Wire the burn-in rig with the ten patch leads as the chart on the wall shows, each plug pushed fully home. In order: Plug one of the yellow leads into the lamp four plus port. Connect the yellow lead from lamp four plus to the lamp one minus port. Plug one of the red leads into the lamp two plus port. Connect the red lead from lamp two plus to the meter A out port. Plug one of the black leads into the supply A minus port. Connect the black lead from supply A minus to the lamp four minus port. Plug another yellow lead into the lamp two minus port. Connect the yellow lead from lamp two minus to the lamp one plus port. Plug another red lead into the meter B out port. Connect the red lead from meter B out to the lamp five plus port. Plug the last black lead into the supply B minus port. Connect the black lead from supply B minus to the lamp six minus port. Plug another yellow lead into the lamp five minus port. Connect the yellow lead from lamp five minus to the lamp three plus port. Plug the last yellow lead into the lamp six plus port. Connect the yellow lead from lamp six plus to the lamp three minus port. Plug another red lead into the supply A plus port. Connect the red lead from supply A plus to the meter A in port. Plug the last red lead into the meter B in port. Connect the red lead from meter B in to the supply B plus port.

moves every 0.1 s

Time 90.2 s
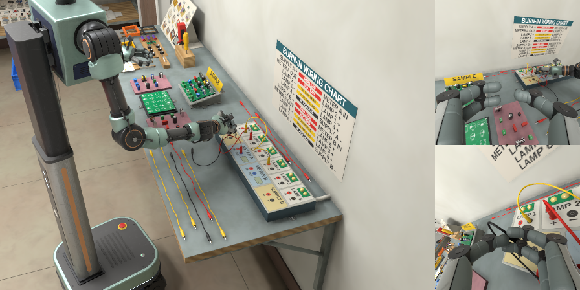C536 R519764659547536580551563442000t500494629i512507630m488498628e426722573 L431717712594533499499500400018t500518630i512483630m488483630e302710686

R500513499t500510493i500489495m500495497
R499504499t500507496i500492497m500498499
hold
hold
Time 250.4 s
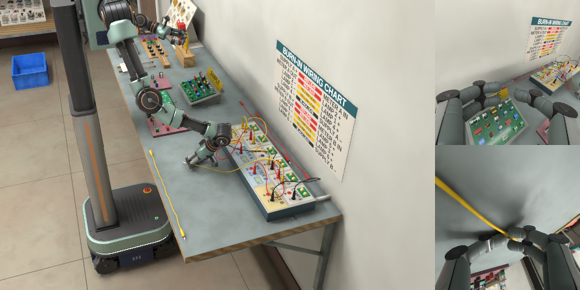C536 R478796625446581523431473432000t500490630i512509630m488507631e440711614 L465717768591533474472500404018t500518630i512483630m488483630e334710776

Rt500510492i500492496m500493494
Rt500514490i500489494m500490492
Rt500512492m500492495
R500499499t500511493i500488495m500493497
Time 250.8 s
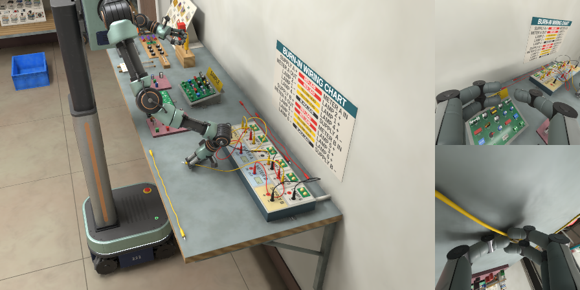C536 R477797625446581522432473432000t500494626i512508628m488501626e440711614 L465717767591533474472500404018t500518630i512483630m488483630e334710776

R500493499
R500486499t500511493
R499479500t500509494i500490496m500495498
R498477500t500506497i500492498m500498500
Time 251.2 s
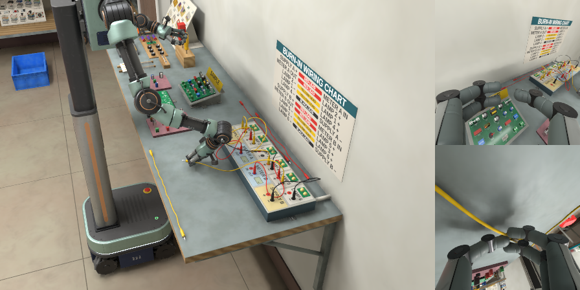C536 R478792625446581522431472433000t500494628i512508629m488500627e438711611 L466717767591533474472500404018t500518630i512483630m488483630e334710776

R498479500t500505498i500494499m500499500
R498485500t500505497i500493498
Rt500506496m500498499
hold
